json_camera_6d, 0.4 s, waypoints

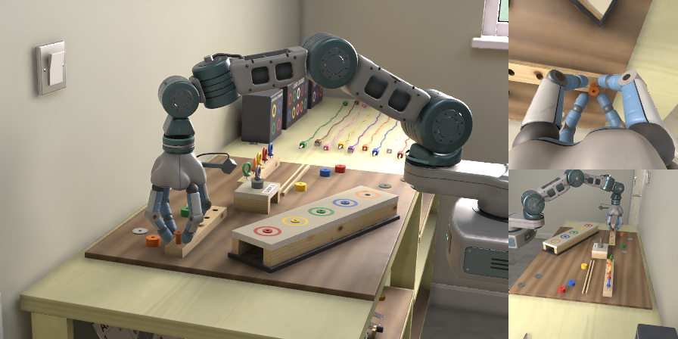R -145 117 1574, -2 96 28, -79 15 -60, 31, tips 0 -25 157, 25 0 158, 0 25 157, -25 0 157. Base. Camera 614, 3 -96 -28
{"arm": {"position": [-0.145, 0.117, 1.574], "rotation": [0.615, 0.235, -0.752, -0.788, 0.154, -0.596], "gripper": 0.031, "thumb": [0.000, -0.025, 0.157], "index": [0.025, 0.000, 0.158], "middle": [0.000, 0.025, 0.157], "ring": [-0.025, 0.000, 0.157]}, "base": [0.000, 0.000, 0.000]}

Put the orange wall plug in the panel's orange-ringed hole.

{"arm": {"position": [-0.145, 0.118, 1.574], "rotation": [0.616, 0.235, -0.752, -0.787, 0.153, -0.597], "gripper": 0.022, "thumb": [0.000, -0.020, 0.157], "index": [0.019, 0.000, 0.158], "middle": [0.000, 0.021, 0.157], "ring": [-0.020, 0.000, 0.157]}, "base": [0.000, 0.000, 0.000]}
